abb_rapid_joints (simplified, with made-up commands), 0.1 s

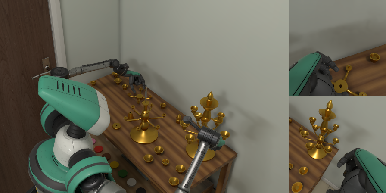R joints 115 67 -63 94 106 -87 15, 517 -270 309, -9 24 -97, 92 40 1, 38, tips 15 11 125, 15 83 125, 6 44 74, -10 40 66, -21 39 60. L joints 108 82 -99 76 119 -45 5, 596 485 68, 12 -49 -87, -98 -22 -1, 34, tips 15 -13 124, 15 -80 125, 7 -44 74, -10 -40 66, -21 -39 60. Torso joints 164. Base. Camera -166 -1066 1336, 36 71 -61, 90 -44 4
T_ROB_R: MoveAbsJ [114.7,67.3,-63.0,94.3,105.7,-87.4,14.6], v10, fine, tool0;
T_ROB_R: g_MoveTo 37.6;
T_ROB_R: Set_thumb [15.2,10.6,124.6];
T_ROB_R: Set_index [15.2,82.9,125.4];
T_ROB_R: Set_middle [6.1,43.5,74.2];
T_ROB_R: Set_ring [-9.8,40.4,66.4];
T_ROB_R: Set_little [-21.3,39.2,59.7];
T_ROB_L: MoveAbsJ [107.9,81.8,-99.3,76.1,118.7,-45.5,4.9], v10, fine, tool0;
T_ROB_L: g_MoveTo 33.9;
T_ROB_L: Set_thumb [14.5,-13.1,124.4];
T_ROB_L: Set_index [14.9,-80.0,125.4];
T_ROB_L: Set_middle [6.5,-43.9,74.1];
T_ROB_L: Set_ring [-9.8,-40.2,66.3];
T_ROB_L: Set_little [-21.2,-38.8,59.6];
Set_torso [163.5];
Set_base [0.0,0.0,0.0];

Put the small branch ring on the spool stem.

T_ROB_R: g_MoveTo 37.4;
T_ROB_R: Set_thumb [15.2,10.5,124.6];
T_ROB_R: Set_middle [6.1,43.5,74.3];
T_ROB_R: Set_ring [-9.8,40.5,66.4];
T_ROB_R: Set_little [-20.9,38.5,59.6];
T_ROB_L: MoveAbsJ [106.9,81.1,-99.2,74.4,119.9,-45.0,3.3], v100, fine, tool0;
T_ROB_L: g_MoveTo 34.0;
T_ROB_L: Set_thumb [14.6,-13.5,124.4];
T_ROB_L: Set_index [14.9,-79.7,125.4];
T_ROB_L: Set_middle [6.5,-43.7,73.5];
T_ROB_L: Set_ring [-9.8,-40.4,65.6];
T_ROB_L: Set_little [-20.9,-38.8,59.6];
Set_base [0.0,-0.1,0.0];
